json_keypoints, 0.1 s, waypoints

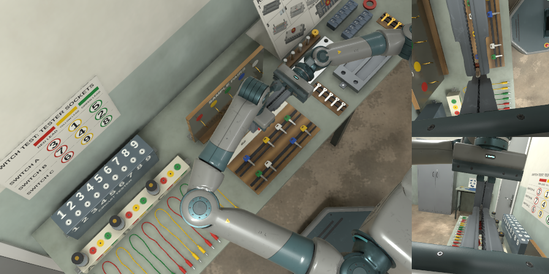R 567 38 371, 1 100 0, 100 -1 0, 6. L 569 78 324, 0 0 -100, -100 1 0, 1. Base. Camera 185 508 1813, 30 -19 -94, -71 -70 -8
{"right": {"points": [566.4, -82.1, 370.9, 554.3, 38.0, 371.2, 580.1, 37.8, 371.2]}, "left": {"points": [569.2, 78.1, 443.6, 558.2, 78.6, 323.7, 579.2, 78.4, 323.6]}, "base": [0.0, 0.0, 0.000]}

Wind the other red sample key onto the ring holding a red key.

{"right": {"points": [567.0, -71.1, 364.7, 557.7, 48.9, 364.6, 577.7, 48.8, 364.7]}, "left": {"points": [569.1, 79.0, 443.3, 559.4, 78.8, 323.3, 579.4, 78.7, 323.3]}}
